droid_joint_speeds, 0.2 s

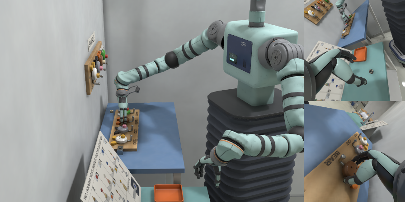R joints 33 48 -33 60 117 -75 -55, 493 -341 873, 0 0 -100, 37 93 0, 47, tips 13 8 105, 21 67 105, 5 68 105. L joints 9 38 9 93 107 -110 -31, 393 366 934, 0 1 -100, -37 93 1, 61, tips 13 -2 105, 20 -76 106, 6 -76 106. Torso joints 371. Base. Camera 919 1298 1639, -31 -88 -37, -94 33 -1

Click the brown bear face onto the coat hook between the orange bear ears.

[0.01, -0.01, 0.00, -0.03, 0.00, 0.00, -0.02, 0.41, 0.001, -0.006, 0.000, 0.000, 0.007, 0.000, 0.000, 0.006, 0.001, 0.01, 0.00, -0.01, -0.01, -0.01, 0.00, 0.00, 0.24, 0.000, 0.000, 0.000, 0.000, 0.000, 0.000, 0.000, 0.000, 0.000, 0.000, 0.000, 0.000, 0.00]
